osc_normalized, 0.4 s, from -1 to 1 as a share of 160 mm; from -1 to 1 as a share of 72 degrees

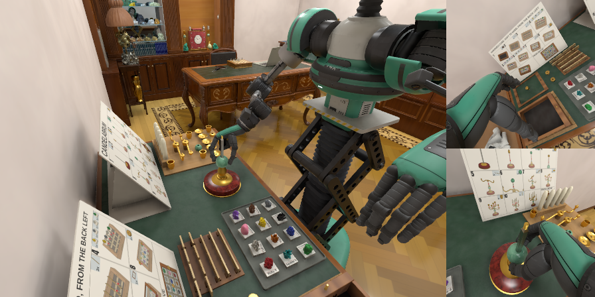R 467 -61 115, 29 33 -90, 70 -71 -4, 43, tips 16 17 124, 24 75 125, 6 75 125, -10 43 56, -22 42 51. L 395 430 315, 0 1 -100, -100 0 0, 96, tips 15 12 123, 21 -106 124, 4 -106 125, -13 -107 122, -28 -104 102. Base. Camera 734 544 579, -34 -77 -53, -91 41 0

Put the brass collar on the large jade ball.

[-0.093, -0.214, 0.127, -0.020, 0.013, -0.001, -0.17, -0.002, -0.032, 0.000, -0.001, 0.034, 0.000, 0.000, 0.038, 0.000, 0.002, -0.014, 0.033, 0.002, -0.011, 0.024, 0.000, 0.000, 0.000, 0.000, 0.000, 0.000, -1.00, 0.000, 0.000, 0.000, 0.000, 0.000, 0.000, 0.000, 0.000, 0.000, 0.000, 0.000, 0.000, 0.000, 0.000, 0.000, 0.000, 0.000, 0.000]
